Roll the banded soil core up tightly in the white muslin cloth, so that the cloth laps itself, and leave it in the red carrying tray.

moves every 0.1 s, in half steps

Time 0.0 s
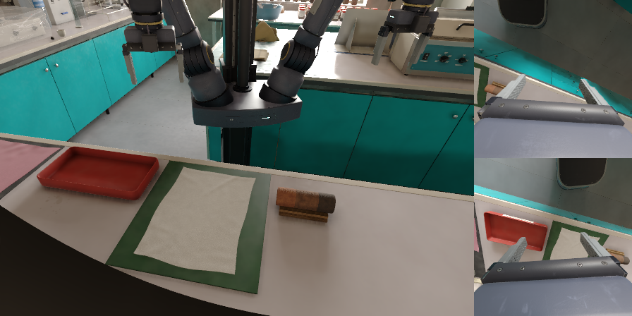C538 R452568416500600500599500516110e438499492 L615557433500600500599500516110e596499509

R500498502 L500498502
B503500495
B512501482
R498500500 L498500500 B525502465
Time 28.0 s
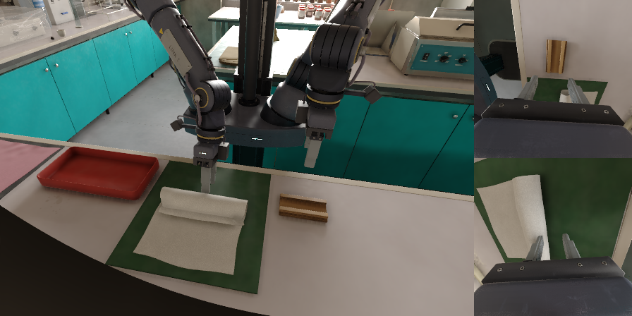C538 R486619370495597475521526594039e448514431 L544589365500600500479500402061e582504428

R491492463
R489494460
R489496460
R490498461
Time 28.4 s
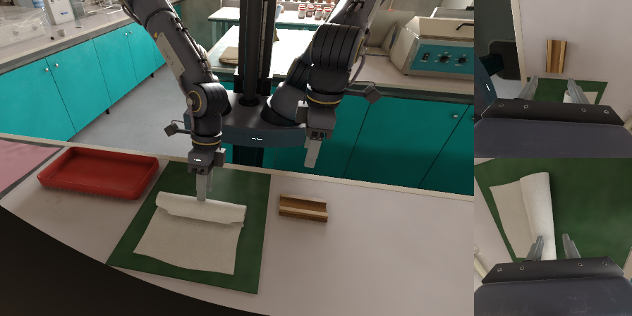C538 R484618361495597475521526594039e447517428 L545589365500600500479500402061e582504428

R490500461
R489504460
R489506460500500500500
R490504461
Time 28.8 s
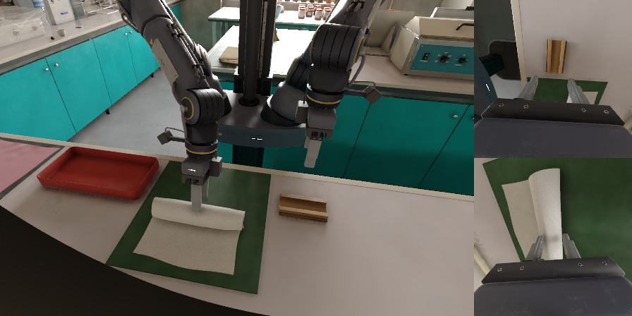C538 R482618352495597474520526594039e447521424 L545589365500600500479500402061e582504428

R491498463
R492490465
R491484463
R490488461 L499498503
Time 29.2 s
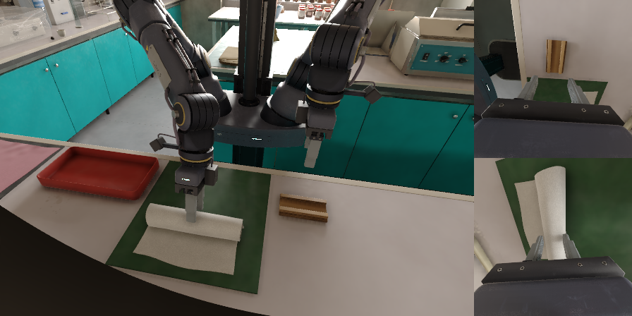C538 R481616344495597475521526594039e448525421 L544589365500600500479500402061e582504428

R492490460
R492494460
R492494460
R491496459
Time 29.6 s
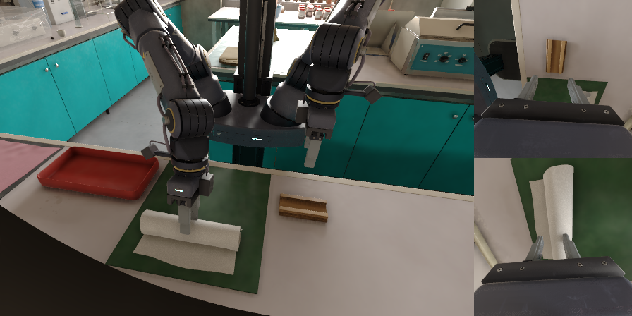C538 R479615336495597475521526594039e449530417 L544588365500600500479500402061e582504429

R490498461
R493500469
R493500478
R496486490
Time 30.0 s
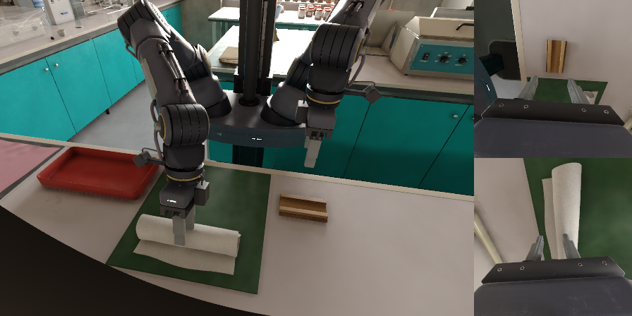C538 R477614329495597475521525595039e450534413 L544589365500600500479500402061e582504428

R500472507498500501503
R509468541
R517480579498500501506
R519492599500500500500e477442550
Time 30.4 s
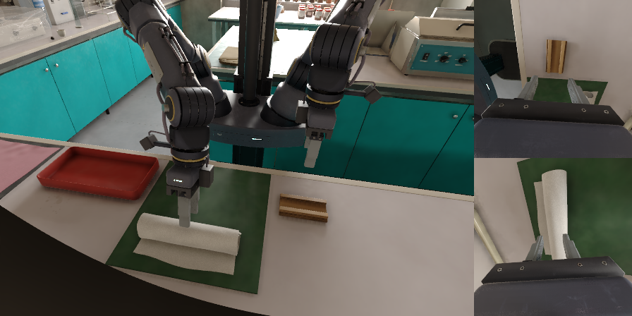C538 R480610340494596474520527594043e449527419 L544588365500600500479500402061e582504429

R519502594
R512524565
R506544529
R501550509
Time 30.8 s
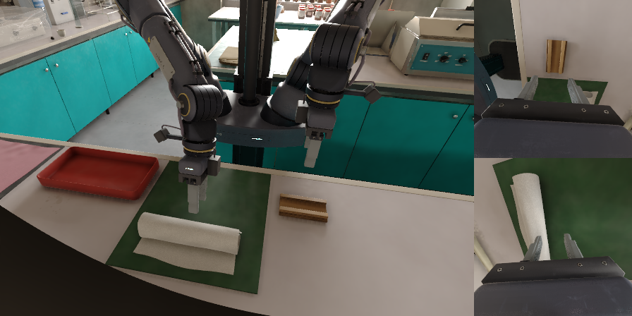C538 R482616350494597474520526594045e447521424 L544589365500600500479500402061e582504428

R501540502
R497520495
R495506489
R494496483
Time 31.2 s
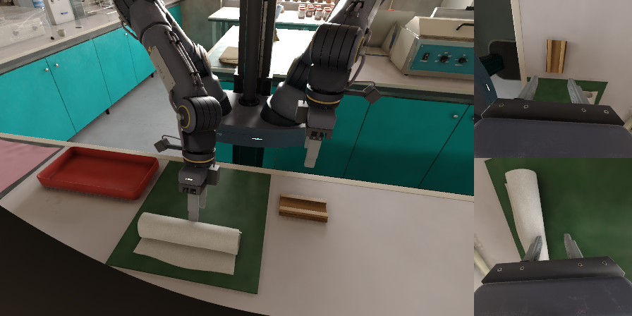C538 R482620349494597475520526594045e448524421 L544588365500600500479500402061e582504428

R495494477
R493494469
R491494463
R490496461
